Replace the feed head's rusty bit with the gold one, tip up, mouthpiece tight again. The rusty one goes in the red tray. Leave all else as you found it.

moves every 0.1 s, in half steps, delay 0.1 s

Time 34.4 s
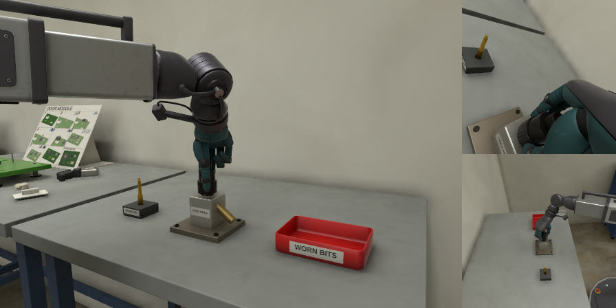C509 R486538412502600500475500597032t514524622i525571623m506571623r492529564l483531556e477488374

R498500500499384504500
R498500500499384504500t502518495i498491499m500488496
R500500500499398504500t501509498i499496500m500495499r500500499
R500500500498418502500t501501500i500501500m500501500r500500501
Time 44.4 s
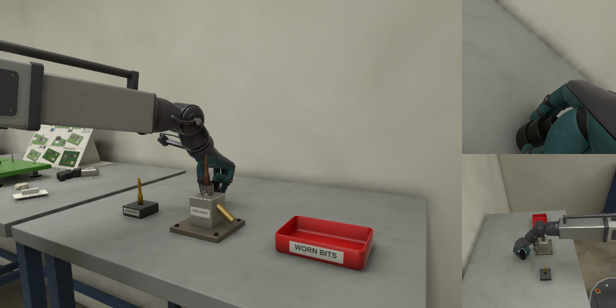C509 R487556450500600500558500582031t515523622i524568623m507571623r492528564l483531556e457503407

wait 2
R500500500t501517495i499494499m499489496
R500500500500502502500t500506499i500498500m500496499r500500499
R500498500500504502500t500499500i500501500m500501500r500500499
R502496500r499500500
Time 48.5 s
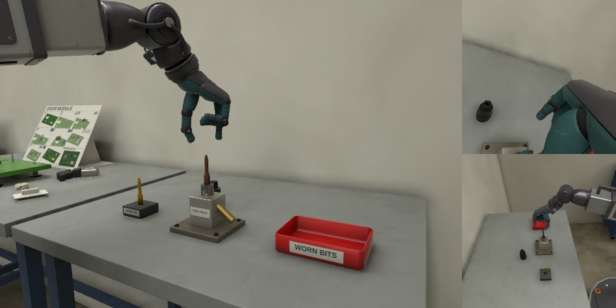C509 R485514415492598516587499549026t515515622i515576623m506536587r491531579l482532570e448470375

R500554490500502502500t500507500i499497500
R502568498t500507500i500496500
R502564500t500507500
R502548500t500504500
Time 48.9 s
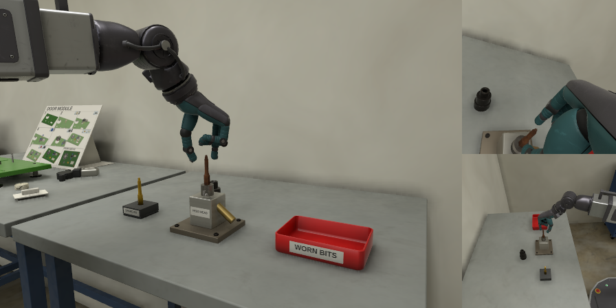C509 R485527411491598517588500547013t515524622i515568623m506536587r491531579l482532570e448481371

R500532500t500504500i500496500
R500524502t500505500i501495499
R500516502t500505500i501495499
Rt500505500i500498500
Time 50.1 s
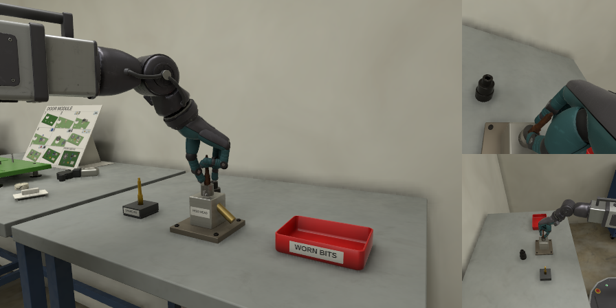C509 R485534411491598517588500547000t515539623i515569623m506537587r491531579l482532570e448486371

Rt500504497i501493499m500498496r500499496l501500498
Rt500505497l501499496
Rt500506497i501495499m500498496r500499496
Rt501510496i501491498m501498496r500499496l501499496
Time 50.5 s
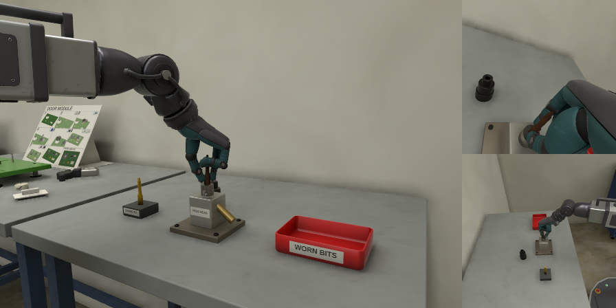C509 R485535411491598517588500547000t516540622i516564622m506536585r491531576l482532568e448486371

Rt501511496i501490498m501498496r500499496l501500496
Rm500498496r500499496l502500496
Rm500498496r500499496l501500496
R502500502m500498496r500499496l501500496
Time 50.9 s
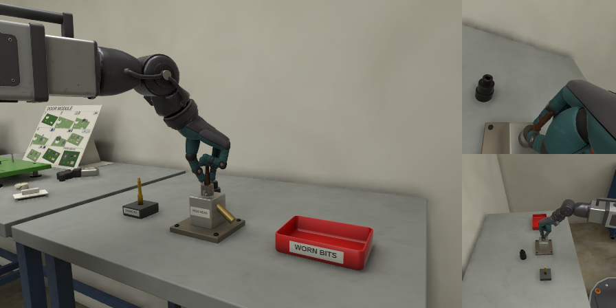C509 R485535411491598517588500547000t516541621i516563622m506535583r492529571l483531562e448486371

Rm500499496r500499496l500500497
Rm500499496r500499496l500500497
Rm500499496r500500496
Rt501512495m501499496
R502500502m501499496r500500497
R502490502m500499496r500501497
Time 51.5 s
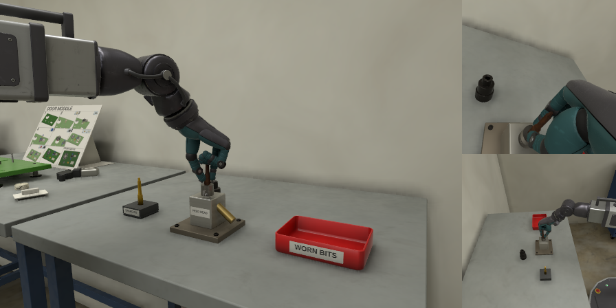C509 R485534411491598517588500547000t516541622i516562622m506534578r492528566l483531557e448486371

R502478502m500499496
R502462502m500499496
R504452499t501511496m500499496
R513454496496498499500m500499496
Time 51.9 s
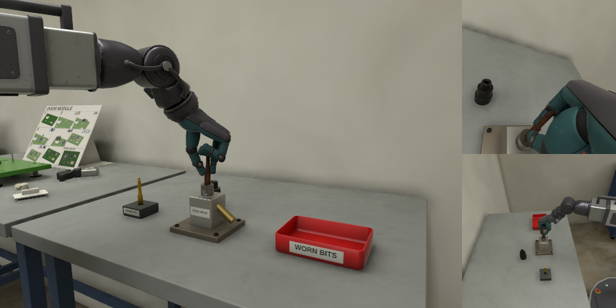C509 R486530411491598517588500547000t516541621i516563622m507533574r492529564l483531556e448482372

R529464489493494495500
R548482482489490494500
R562498473484486491500
R581506464480480487500
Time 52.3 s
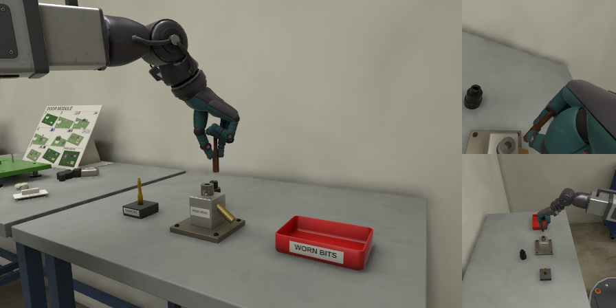C509 R492522408493599511586500550000t516541622i516563622m507532571r492529564l483531556e453475371

R598512455475476482500
R606520453474476480500
R606528453476476480500
R601540452476476478500
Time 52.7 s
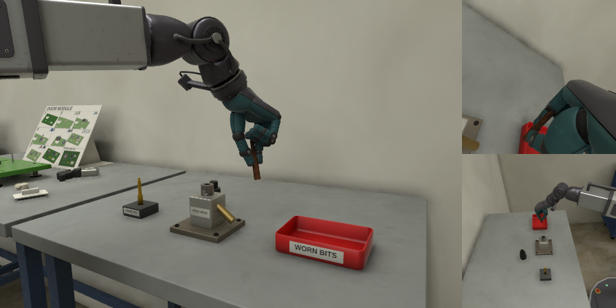C509 R512525398505600493577500564000t516541622i516563622m507532571r492529564l483531556e470477369

R595548453477476476500
R588552458482478477500
R579550462484482480500
R556538474489486484500
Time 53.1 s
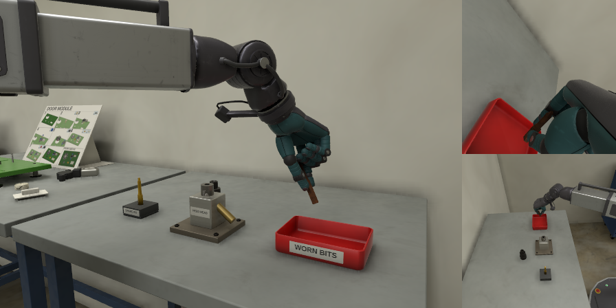C509 R535534388524595480564500577000t516541622i516563622m507532571r492529564l483531556e485486363

R536524484492490489500
R517512493
hold
R498500500500500498500
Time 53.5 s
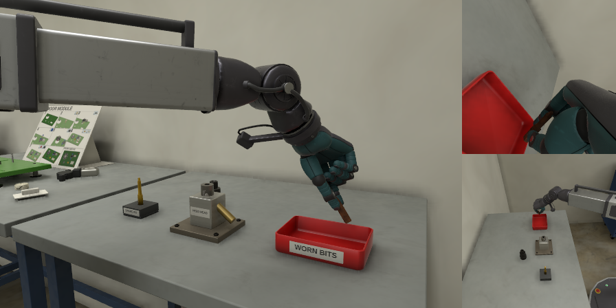C509 R544540383533591476558501582000t516541622i516563622m507532571r492529564l483531556e492492361

hold
R500502502
R500520502
R498538500
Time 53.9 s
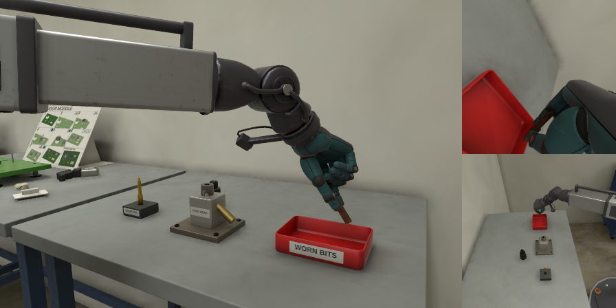C509 R544540383533591476558500582000t516541622i516563622m507532571r492529564l483531556e491492361

R498550500
R498552500
R494540503
R493526505
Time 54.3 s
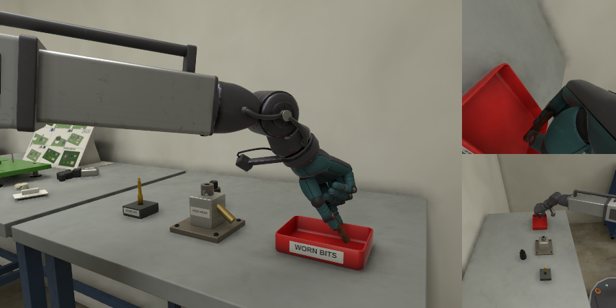C509 R544550383533591476558500582000t516541622i516563622m507532571r492529564l483531556e491501360

R491518508
R489516508
R491518508
R493516507
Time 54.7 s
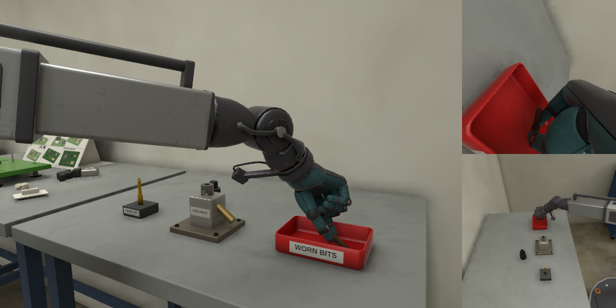C509 R542555384533591476558500582000t516542621i516563622m507532571r492529564l483531556e489505361

R497510505
hold
hold
hold
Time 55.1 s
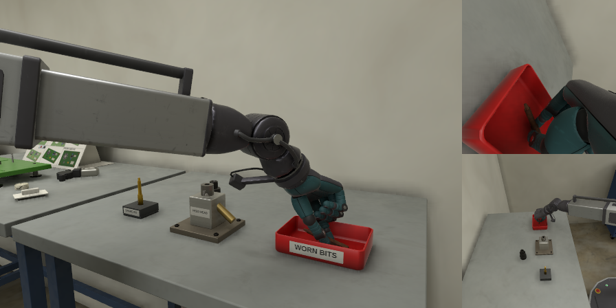C509 R541558385533591476558500582000t515542621i516563622m507532571r492529564l483531556e488507362

Rt501505498i501495499r500500499
R500500502500502500500t499500500i500499500r500501500
R500498502500504500500t500499500i500501500r499500500
R500496502r500500499
R500478502500500500500t500499500i500501500r500500499
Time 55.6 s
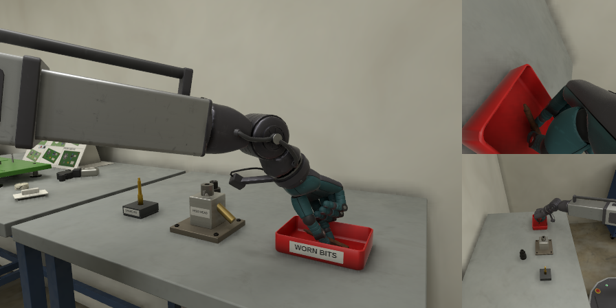C509 R541558385533591476559500581000t515540622i516564623m507532570r492529565l483531556e488507362

R500454500500498500500i500501500
R500426500t500492500i500505500m500500505r500500504l500500502
R500408502500498500500t500490500m500502511r499501507l500500508
R493402505500500502500m500502511r499501505l500499508
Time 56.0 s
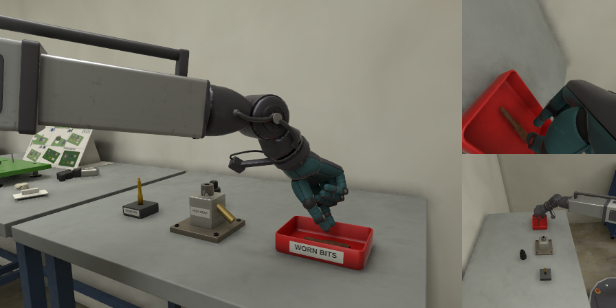C509 R541545385533591476558500581000t515536622i516567623m507532573r492529567l483531558e488494362

R484410511503502504500t500495500i499500500m500501504r500500503l500501508
R461432523505506505500i500498500m500501503r500501503l500501505
R437454535506508509500i500497500m500501503r500501503l500502504
R418478545508512513500r500501503l500501504
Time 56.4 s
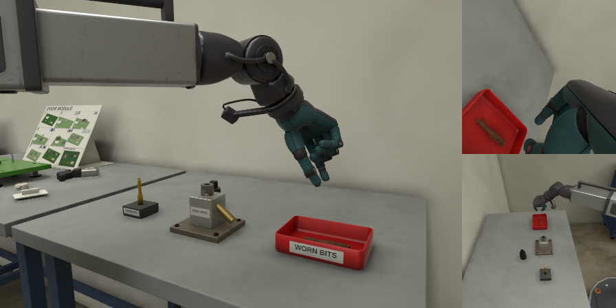C509 R536528387531592478560500580007t515530622i515568623m507534581r492530573l482531566e484482364

R408494553511514514500m499501503r500501503
R398502556513514514500m499501503
R393504559513514514500m500501503r499500502l500501502
R391504560513516514500m500501502
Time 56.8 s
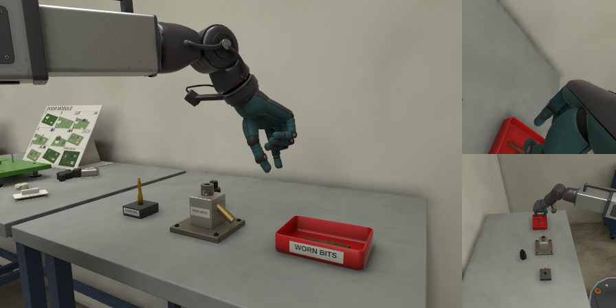C509 R515526398519597483567500574007t515529622i516566623m506535585r492531577l482532569e468478371

R389504560515516516500
R390504558515514516500
R390506558515514514500
R391506560517516513500
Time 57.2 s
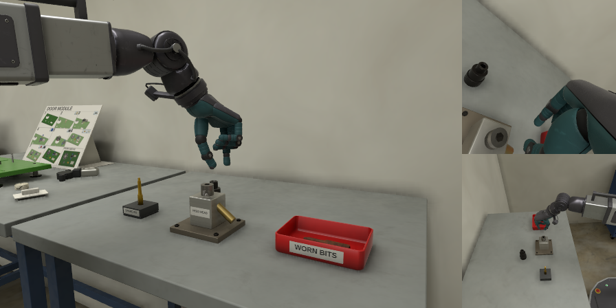C509 R490527411508599491576500565007t515529622i516566623m506536587r491531579l481533570e449478379

R391506560517516513500
R389504560517514513500
R392504557517514513500
R396506555516514511500
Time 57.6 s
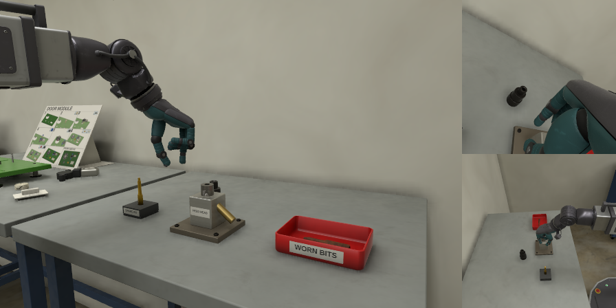C509 R464528425498600503583500556007t515529622i516566623m506536587r491531579l481533570e429480385

R405504551516512509500
R432502538512510508500
R455502524509506507500
R480502512
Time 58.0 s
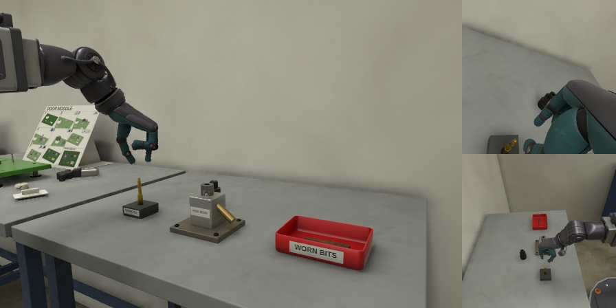C509 R443529436493599515588500547007t515529622i516566623m506536587r491531579l481533570e412481390

hold
hold
hold
hold
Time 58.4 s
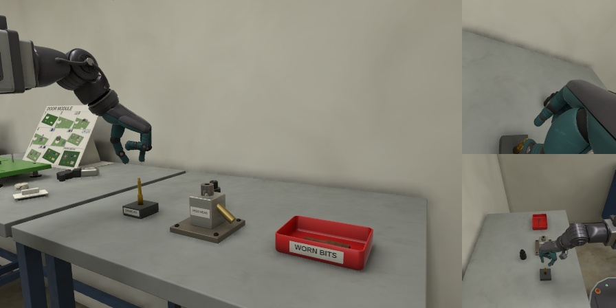C509 R441529437491598517589500546007t515529622i516566623m506536587r491531579l481533570e410481391

R508522499
R511548496
R510568496
R506578497
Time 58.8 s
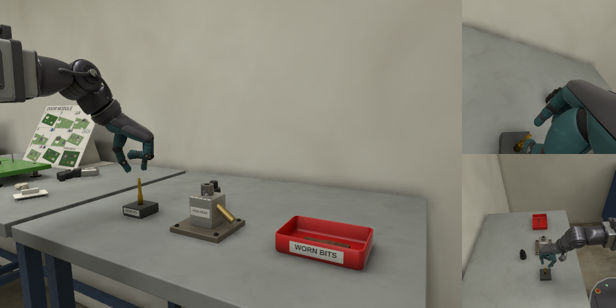C509 R442536437491598517589500547007t515529622i516566623m506536587r491531579l481533570e411485390

R504568499
R502552500t500501500i500502500
R502536500t500504500i500499500
R500524500
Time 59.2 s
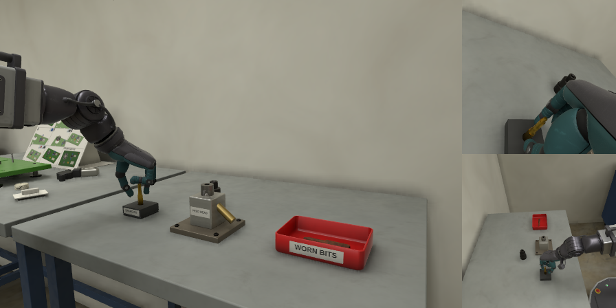C509 R442550436491598517589500547006t515530622i516567623m506536587r491531579l481533570e412499390

R500512500t500504500
Rt500504500i500498500
Rt500504500i500498500
Ri500498500
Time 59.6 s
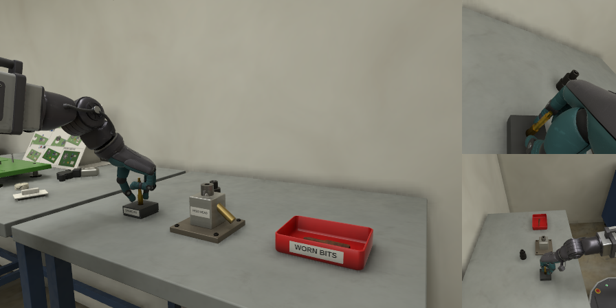C509 R442552436491598517589500546001t515535622i516565623m506536587r491531579l481533570e412500390

Rt499503500i500496499
Rt500503500i501495499
Rt500503500i501498500
Rt500501499i499504501
